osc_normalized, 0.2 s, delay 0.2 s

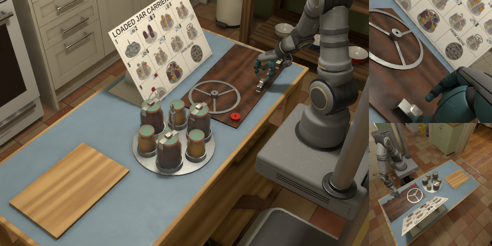R 352 -194 868, 0 0 -100, 100 6 0, 15, tips 13 20 105, 13 59 105, 6 37 62. Base. Camera -148 986 1816, 42 -59 -69, -81 -59 0

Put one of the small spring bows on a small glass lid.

[0.001, 0.005, -0.002, 0.000, 0.000, 0.000, 0.63, 0.000, 0.000, 0.000, 0.000, 0.000, 0.000, 0.000, 0.000, 0.000, 0.000, 0.000, 0.000]
